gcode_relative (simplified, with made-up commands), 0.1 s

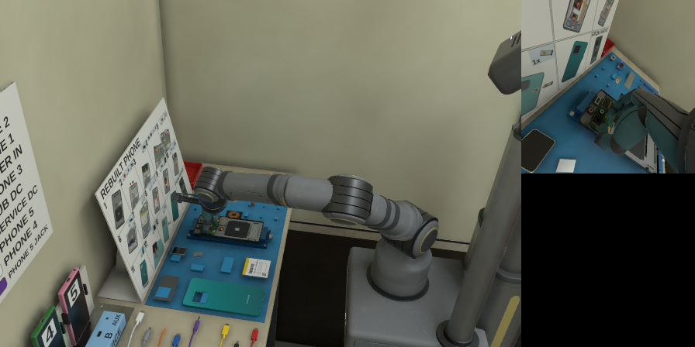R 537 -33 34, 13 14 -98, -7 -99 -15, 6, tips 15 26 91, 15 53 92, 5 36 62. Base. Camera 265 979 928, 12 -81 -57, -99 -16 3

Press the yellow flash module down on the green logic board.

G91 G1 X0.1 Y0.1 Z-1.7 A0.0 B0.0 C0.0 S5.9
